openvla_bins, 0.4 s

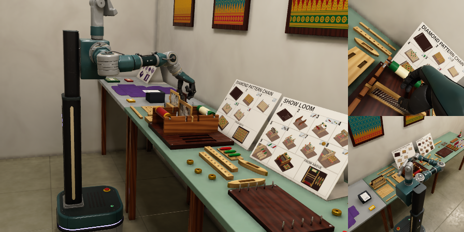R 60 -100 1856, -4 97 24, 95 -4 32, 17, tips 15 30 125, 24 62 125, 7 63 126, -10 41 66, -21 39 59. Base. Camera 1348, 5 -97 -25

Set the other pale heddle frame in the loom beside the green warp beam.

121 111 199 128 128 128 46 128 128 128 128 128 128 128 128 128 128 128 128 128 128 128 128 128 128
